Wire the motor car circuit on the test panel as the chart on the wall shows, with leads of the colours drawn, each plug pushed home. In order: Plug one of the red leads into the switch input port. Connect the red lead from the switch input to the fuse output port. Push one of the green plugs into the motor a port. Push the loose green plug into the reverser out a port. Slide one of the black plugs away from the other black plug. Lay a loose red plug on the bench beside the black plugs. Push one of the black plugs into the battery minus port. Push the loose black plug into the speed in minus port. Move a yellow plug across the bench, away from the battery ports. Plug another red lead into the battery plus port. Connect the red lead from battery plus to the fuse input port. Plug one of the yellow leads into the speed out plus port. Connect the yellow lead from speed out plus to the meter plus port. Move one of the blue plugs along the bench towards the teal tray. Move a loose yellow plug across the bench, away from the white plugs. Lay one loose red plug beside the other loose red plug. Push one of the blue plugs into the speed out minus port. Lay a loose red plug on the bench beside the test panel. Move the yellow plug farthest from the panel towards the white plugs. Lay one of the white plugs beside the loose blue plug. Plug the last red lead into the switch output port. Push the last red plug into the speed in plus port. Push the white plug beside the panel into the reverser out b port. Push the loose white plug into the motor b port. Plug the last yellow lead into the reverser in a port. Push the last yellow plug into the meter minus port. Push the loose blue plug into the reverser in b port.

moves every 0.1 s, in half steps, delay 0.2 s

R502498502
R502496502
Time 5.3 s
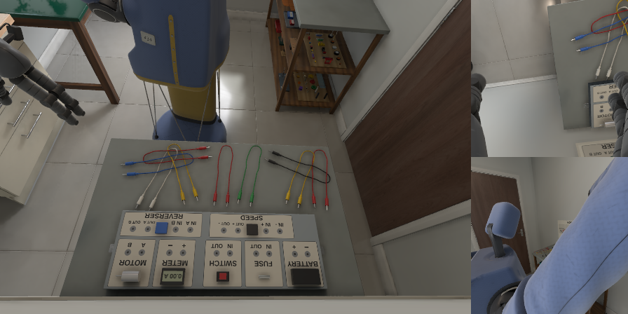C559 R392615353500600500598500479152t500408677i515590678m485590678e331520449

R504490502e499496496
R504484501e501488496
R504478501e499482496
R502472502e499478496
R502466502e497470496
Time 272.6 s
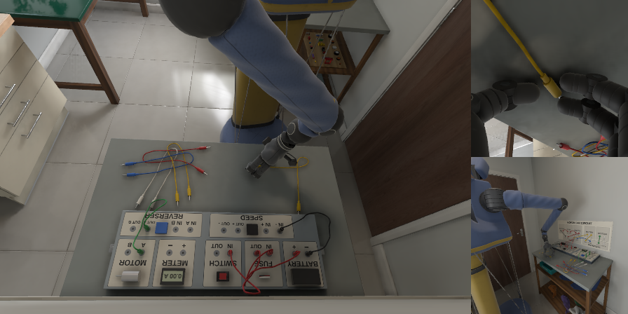C559 R537696362463593506448485416020t500478659i515520660m485520660e494539344

Rt500505500i500495500m500495500
hold
Rt500505500i500495500m500495500
Rt500504500i500495500m500495500
Rt500503500i500495500m500495500
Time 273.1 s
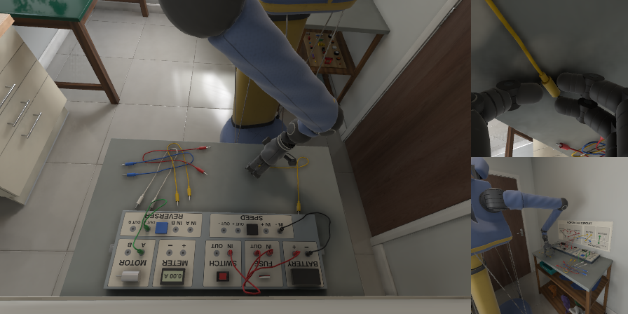C559 R537696362463593506448485416012t500482659i515517660m485516660e494539344

R502500502t500503500i500495500m500495500
Rt500504500i500495501m500495500
Rt500504500i500496501m500495500
Rt500501498i500499499m500499499
Rt500505495i500496497m500498497
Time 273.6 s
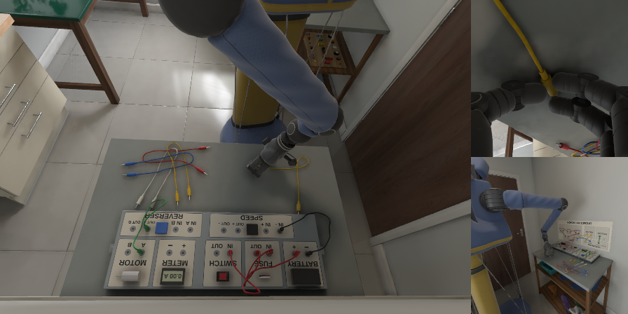C559 R537696362463593506448485416002t500486660i515512660m485509660e494539344

Rt500508494i500493496m500496496
Rm500495497
Rt500508495i500491496
Rm500497499
R502498502i500490496
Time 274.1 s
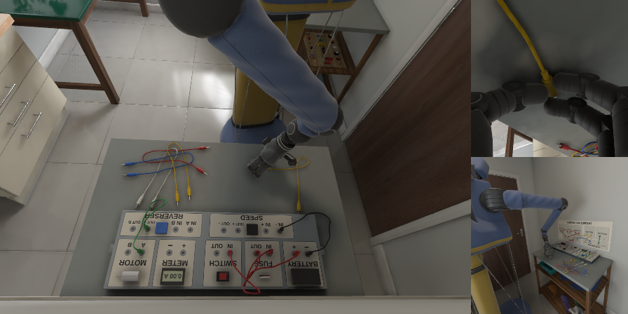C559 R537696362463593506448485416000t500487658i515513659m485504657e494539344

R502490502t500508496
R504482502
R506474503t500505497i500492496m500501501
R508466503t500503498i500494497m500503502
R508458501
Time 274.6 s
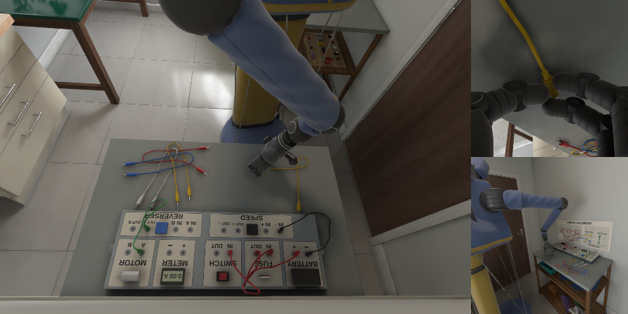C559 R537694362463593506448485416000t500488658i515512660m485503656e494538344

R506460501500500502500i500493497m500501501
R504474502t500504498m500499500
R504490502t500505497i500492496
hold
Rt500506497i500491496m500498500
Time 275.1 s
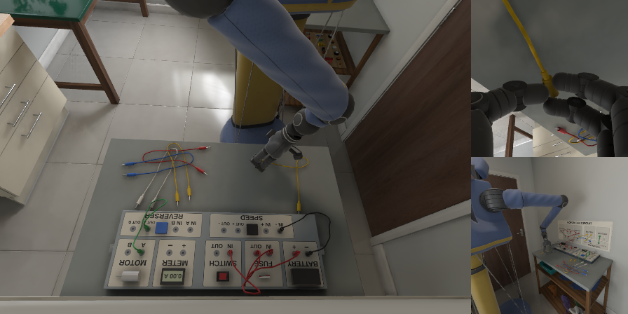C559 R538686362463593506448485416000t500488659i515512660m485504657e493532344

hold
hold
R490482503
R473460503498504500500
R463450503492518497500
R465450504487536494500
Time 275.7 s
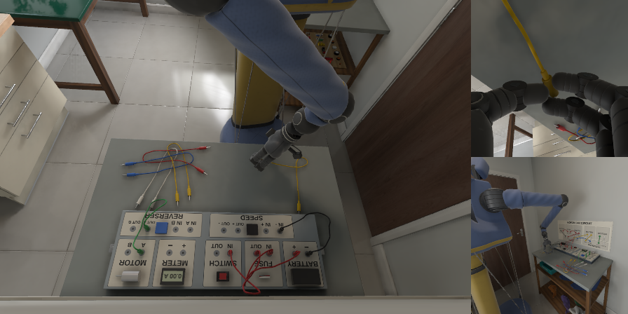C559 R536683362463593506448484416000t500488659i515512661m485503658e492531344

R467454504485550492500i500491495e408470526
R467456502483556492500e409472531
R469458502485558492500t500507495i500490494m500499499
R471460502487558492500t500508495i500489494m500498499
R471462502487558492500t500509495
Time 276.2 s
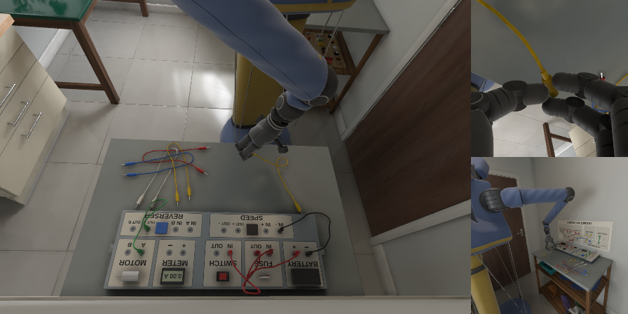C559 R527671362472596507418479446000t500488659i515512661m485503658e470521350

R471464502487558492500i500488494m500497499
R472464500489558493500i500488493e417490548
R472466500491558493500e419490550
R472468500493558493500e421494552
R470470500495560493500e420498556
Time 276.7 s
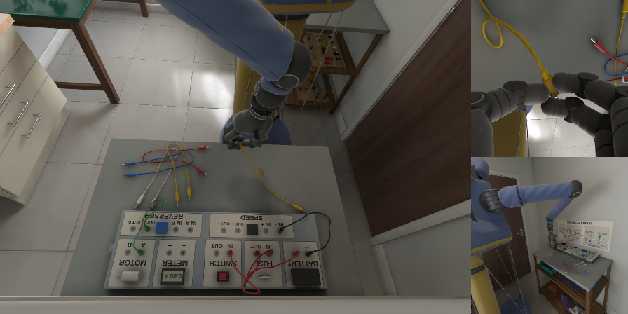C559 R519661362484598508401484501000t500488659i515512661m485501657e446517362

R470472498497560494500e422504558
R472474498497560494500e426504559
R470474498497560494500e430504561
R470476498499558494500e434508562
R470478496501560492500e439512563
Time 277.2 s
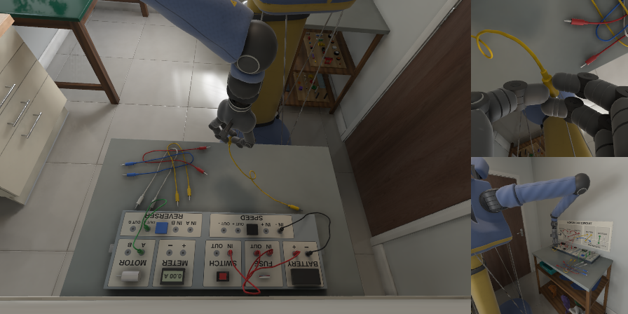C559 R511654361495599510415490551000t500488659i515512661m485501657e425516377

R469480494503560492500e441510563
R469480490505560495500
R474482486505558495500
R478482481507558493500
R483484476509558493500
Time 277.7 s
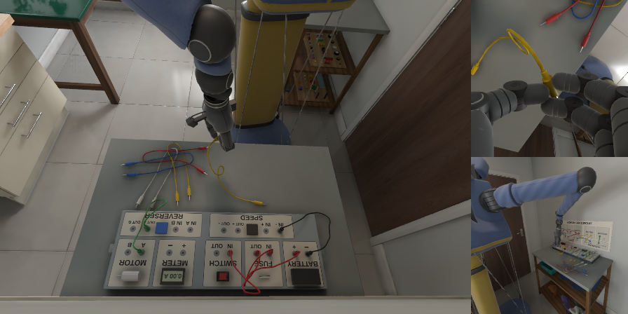C559 R502649359507599511456493590000t500488659i515512661m485501657e409518393

R489486472509558495500t500509495i500487492e478506527
R498488469511558495500e490504515
R504490468513558496500e493510509
R508494469513558494500e493510509
R505496478509542495500
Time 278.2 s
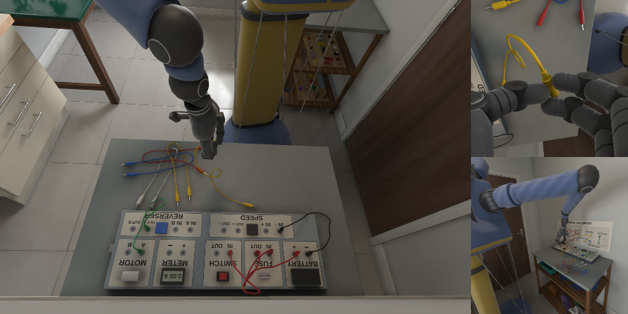C559 R499645351520597512516485597000t500489659i515511661m485501657e402520402

R503496492502518498500
R502496500500504500500t500507496i500488493m500499499
Rt500504499i500490495m500501501
Rt500503499i500491495m500502501
hold
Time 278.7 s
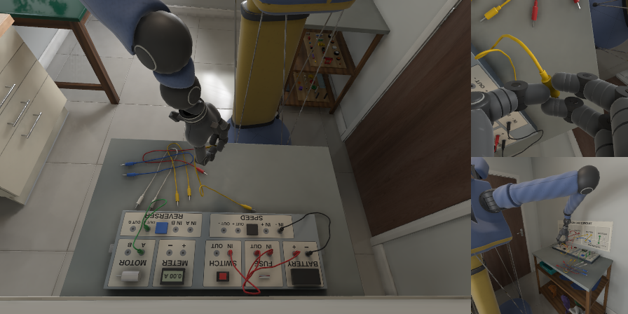C559 R499645346526596512539478589000t500489659i515511661m485501657e401522403

Rt500505498i500490494m500501500
Rt500506497i500489493m500499499
R505496495504516499500m500499500
R510496481513540496500
R514498472517554494500
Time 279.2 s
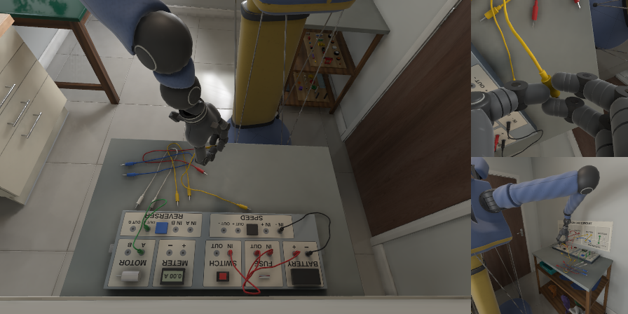C559 R500645346526596512541478589000t500489659i515511661m485502657e401522403

R516500470519556494500t500507496i500488492m500498499
R516498470521556495500t500508496i500487492
R516500470521556495500t500508495i500487491m500497498e505506493
R516500470523556495500i500486491
R516500472525554495500
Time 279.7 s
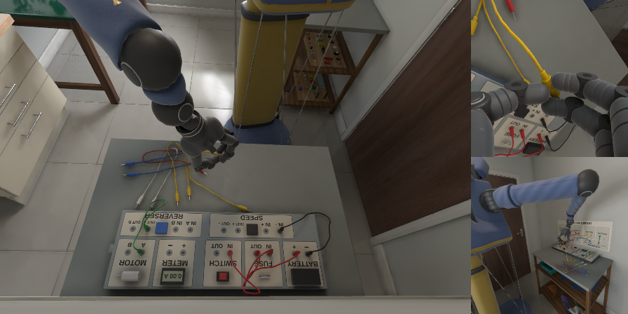C559 R504645338537592513576462552000t500489659i515511661m485502658e402525402

R514502470525554495500
R516504470525554495500
R518504470527552493500
R516506470529552494500
R516506468531552494500e510516483
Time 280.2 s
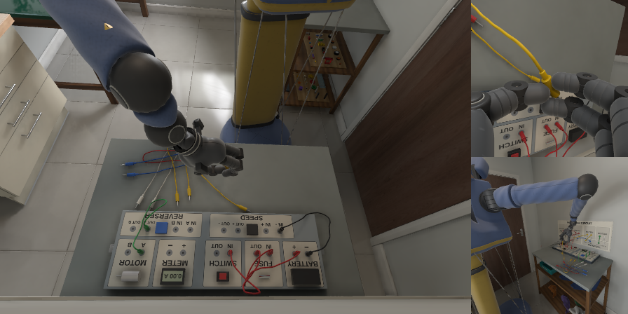C559 R508647329548587513588452497000t500489659i515511661m485501657e404528399

R518506468531550494500
R518506468533550494500
R518508468533548494500
R518510468535548496500
R520510466537548495500
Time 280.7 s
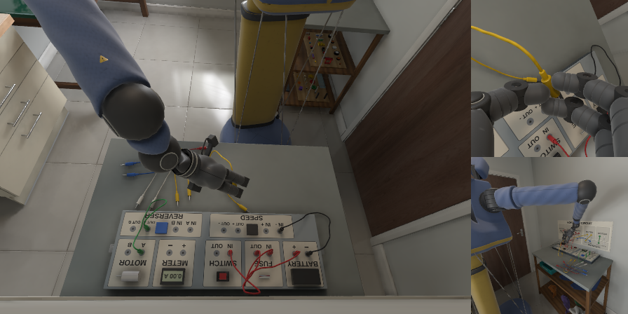C559 R513649319559580514570458443000t500489659i515511661m485501657e407533395

R521512464537546495500
R519514464537544495500e523528479
R521514464539544495500
R521516462541544495500
R523522461539542495500
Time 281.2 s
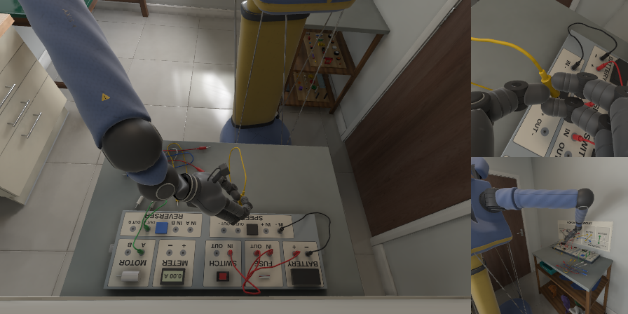C559 R518653308568572514535484408000t500489659i515511661m485501657e412541390

R522524456537538495500
R518536454527528497500
R512552455510512499500
R506560467
R502556484e536528474
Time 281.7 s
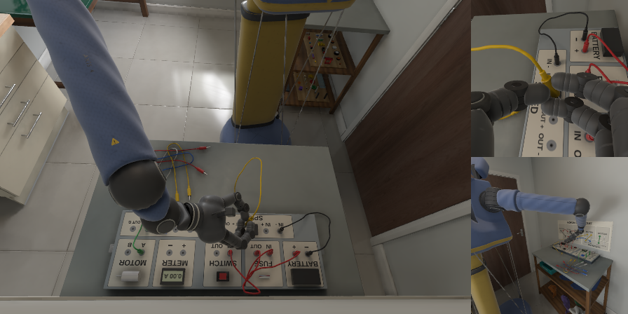C559 R523660297575565514505515401000t500489659i515511661m485501657e421552382

R500536498
Rt500510494i500489495
Rt500509494i500490495m500498499
R501496504t500506497i500493497m500501501
Rt500505497
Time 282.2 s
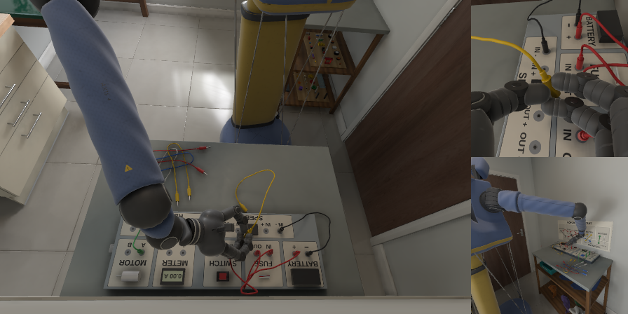C559 R524672292575565513504515401000t500489659i515511661m485501657e428558378

hold
R502498502
hold
hold
hold
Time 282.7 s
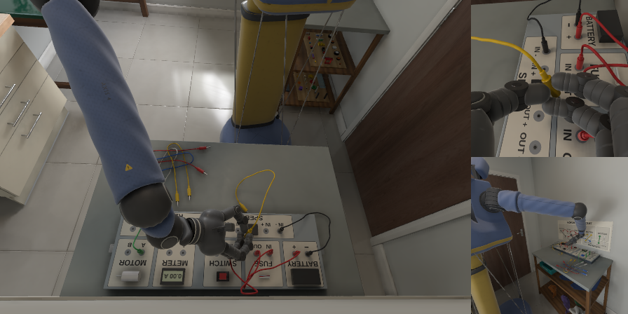C559 R524672292575565513504515401000t500489659i515511661m485503658e428558378

hold
hold
hold
hold
hold
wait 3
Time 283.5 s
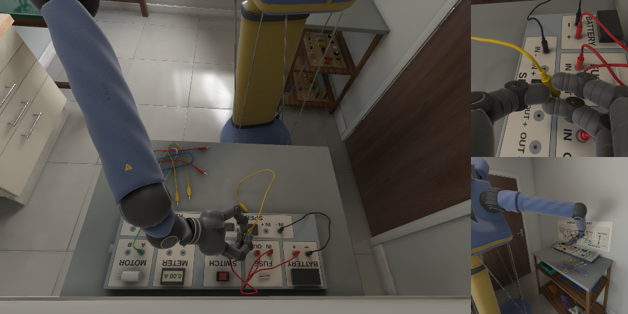C559 R524672292575565513504515401000t500489659i515511661m485503658e428558378

R497508520506504503500
R493520537509508505500
R493526541509510507500
R493526537509508505500t500506496
R497528526506504503500t500507496i500492496m500498499
R498528514502502500500t500508495i500491495m500497499
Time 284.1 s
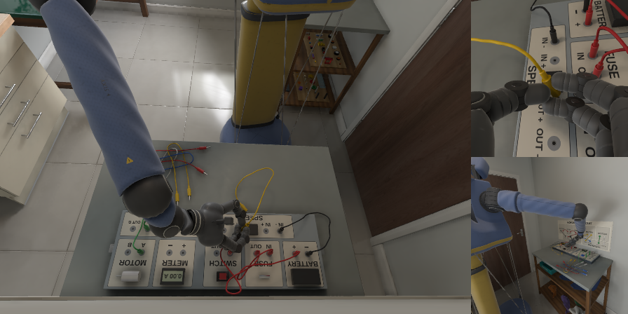C559 R523676298573567513498520402000t500489659i515511661m485503658e425560381

R501516506t500509494i500490495m500497498
Ri500489494m500496498
Rt500510493
Rt500507496i500491496m500499500
Rt500505497i500493497m500501501
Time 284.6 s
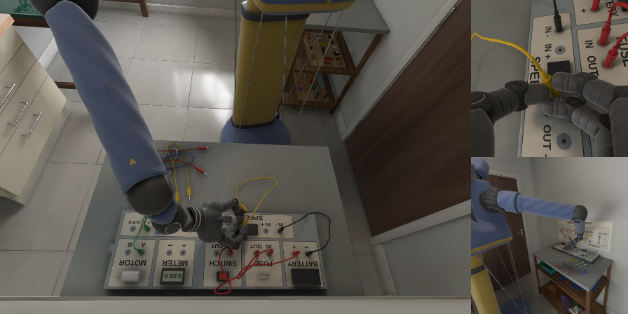C559 R522682301573567513496523403000t500490659i515511661m485502658e424562382

hold
hold
Rt500506496i500492496m500499500
Rt500507495m500498499
Ri500491495
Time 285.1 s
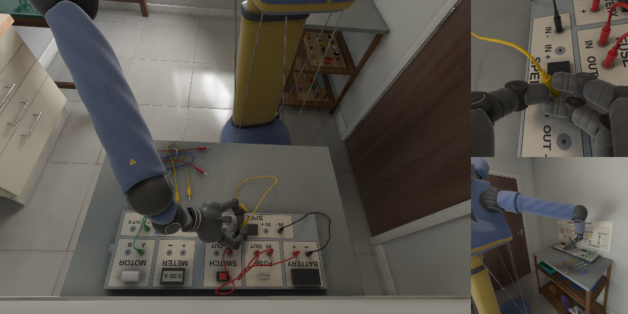C559 R522682301573567513496523403000t500489659i515511661m485502658e424562382

hold
R501500504
R499504504
R500506502
R502506502
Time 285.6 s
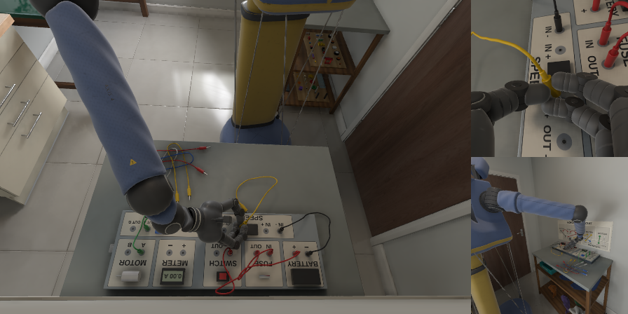C559 R522682301573567513496523403000t500489659i515511661m485502658e424563382

R502504502
R502502502
R502502502
R501502504
R502496502t500508495
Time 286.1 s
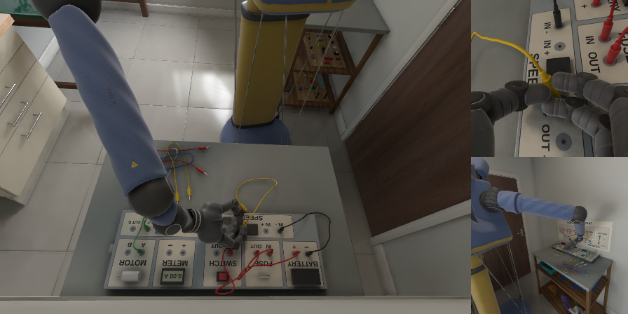C559 R522684301573567513496523403000t500490659i515511661m485502658e425564382

Rt500509494i500490495m500498499
hold
hold
hold
hold
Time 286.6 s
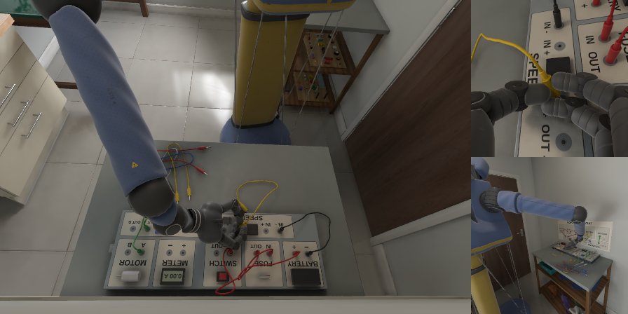C559 R522684301573567513496523403000t500490659i515511661m485502658e425564382

hold
Rt500507496i500491496m500499500
hold
Rt500507495
R501498504
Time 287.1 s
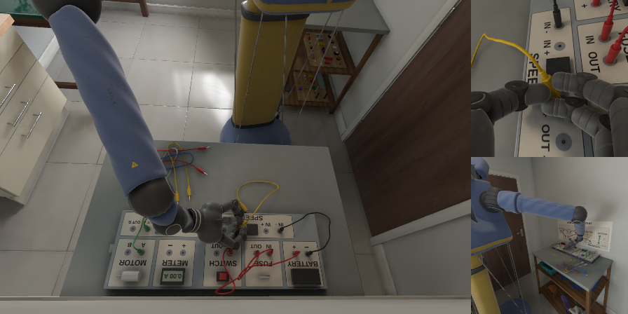C559 R522684301573567513496523403000t500490659i515511661m485502658e425564382

hold
R502498502499502504500
R500496500501504510500
R498494500502504514500
R498494500502504516500t500509495i500490495m500498499
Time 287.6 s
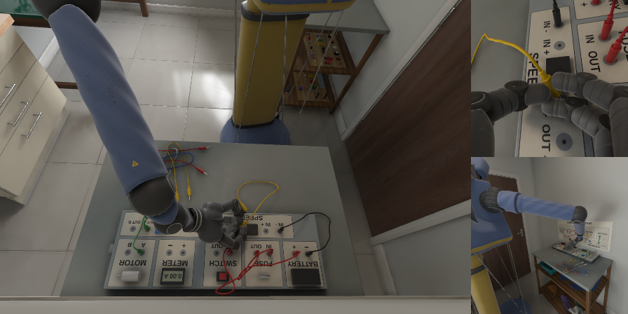C559 R522685301572569512495523403000t500489659i515511661m485502658e425564382

R496494499500504516500t500508495i500491495
R494494497500504516500i500490495
R492494499500504516500t500510493i500489494m500497498
R492496499500504516500t500511493m500496498
R492496497502506516500
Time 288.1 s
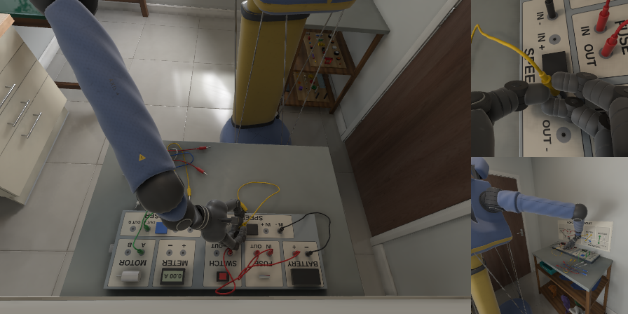C559 R521684300563577510488522403000t500489660i515511662m485501658e425560381

R492496497502504516500i500488493
R490498497500504518500
R488498496500504518500
R492500499500504514500
hold
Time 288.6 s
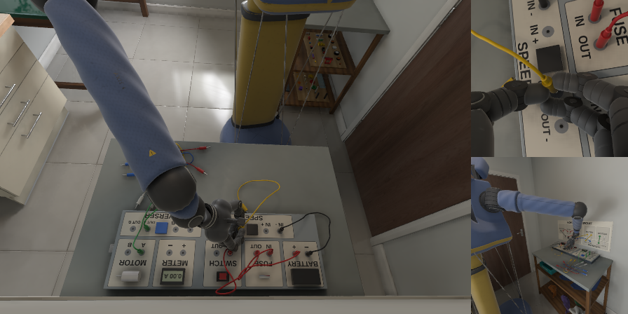C559 R520684299551585508482521404000t500488660i515511662m485501658e427557378

hold
hold
hold
hold
hold
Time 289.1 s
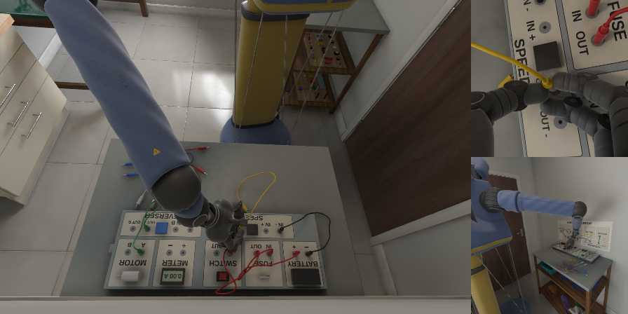C559 R519683299547588508479520404000t500488660i515512662m485500658e428556377

hold
hold
hold
hold
hold
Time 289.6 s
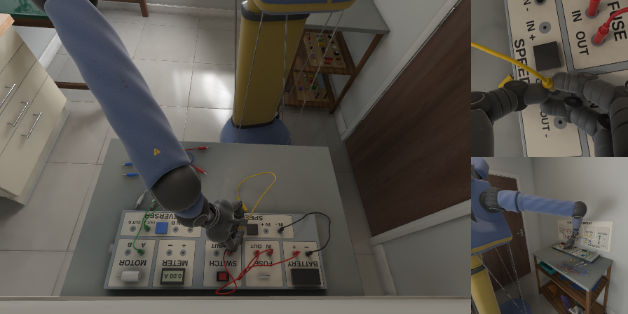C559 R519683299547588508479520404000t500488660i515512662m485500658e428556377

hold
hold
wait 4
R492502501t500514491i500485492m500496497
R488504500t500519487i500481489m500492494
R488510500499500506500t500520486m500491494
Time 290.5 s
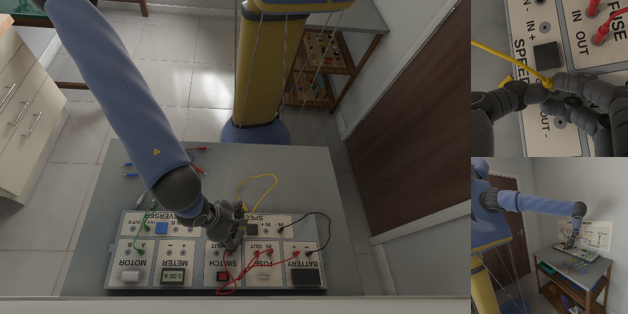C559 R519683299547588508479520404000t500488660i515512662m485500658e428556377

R492514501496498512500
R498516502496496518500i500480488e523494481
R500516502495494520500e527490477
R498520502495494522500
R498524502495494522500
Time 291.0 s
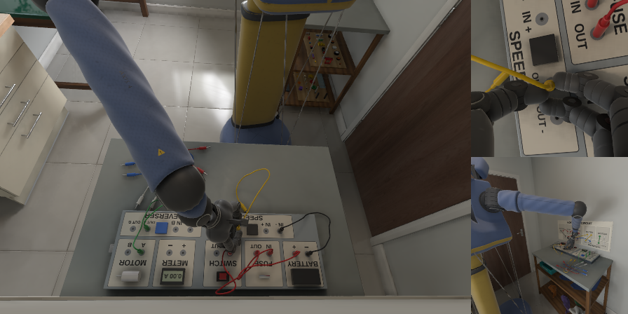C559 R518685298540591506479516403000t500488660i515512662m485499658e430555376

R496526501498496516500
R494522501501498510500
hold
R492518501
R494518501499502504500
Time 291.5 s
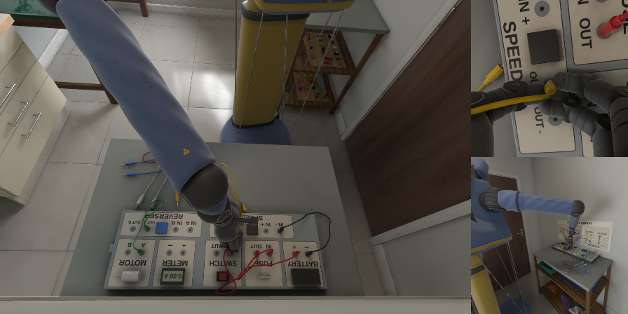C559 R518688299527596504482509402000t500488659i515512662m485499657e435553371

hold
hold
R494516501502500502500
hold
hold
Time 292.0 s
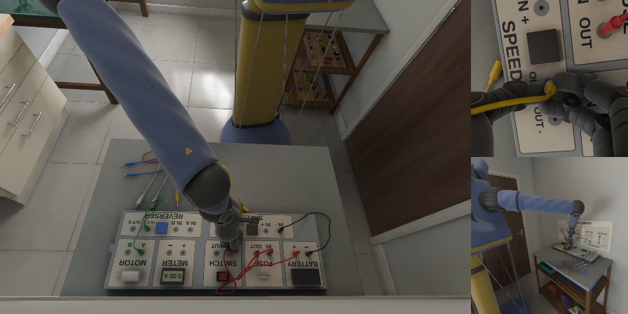C559 R518688299526596503482508402000t500488659i515512662m485498657e435554371

R492512501i500481489
R494506501t500514491i500486492m500499497
R494500501t500496498i500503497m500516502
R494492501t500481501i500517499m500532504
R494476501t500477503i500523500m500528504
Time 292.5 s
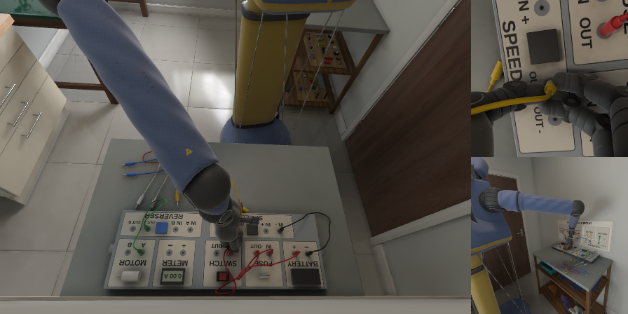C559 R518688299526596504482509402000t500488659i515512662m485499657e435553371

R498460504t500479503i500524501m500519503
R496452503t500490501i500518501m500516501e492478503
R494448501i500512500m500510501e492474503
R490440499t500500499m500505500e492474501
R484438500i500497500m500499500e487474506
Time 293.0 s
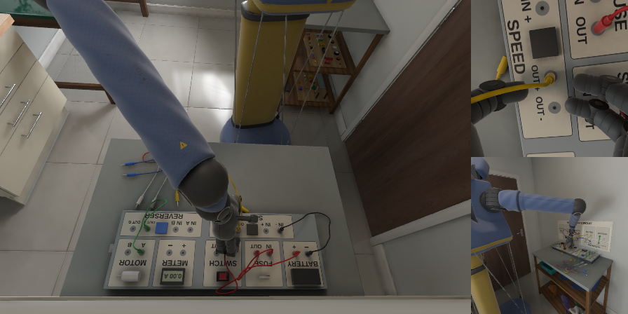C559 R516682298525597504482509402049t500463661i515537661m485532661e432550372

R480434497i500493500m500499500e485472508
R482436500m500499500e487476506
R486440500e489480507
R488450500e494482503
R496468501e500488498
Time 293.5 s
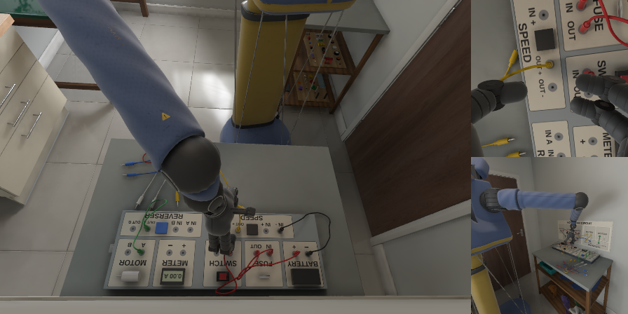C559 R512666297525597504482509402051t500463660i515538661m485536662e427541375

R502488502
hold
hold
hold
hold
